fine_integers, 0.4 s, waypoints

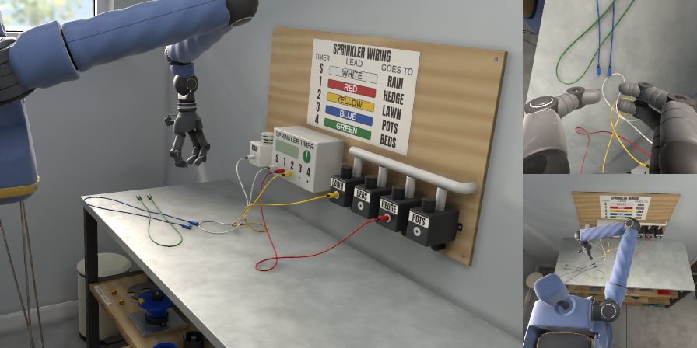R 665 -9 1078, 4 -8 -100, 89 45 0, 24, tips 0 -24 158, 15 22 160, -15 23 160. Base. Camera -160 -1661 1583, 53 80 -27, 84 -54 6
66523,-943,107763,16029,26096,-736,2429,0,-2423,15843,1517,2249,16015,-1517,2263,16003,0,0,0

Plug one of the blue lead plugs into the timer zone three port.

66999,-2591,96632,15731,26303,-617,2434,0,-2428,15834,1517,2259,16008,-1517,2272,15995,7,2,-3
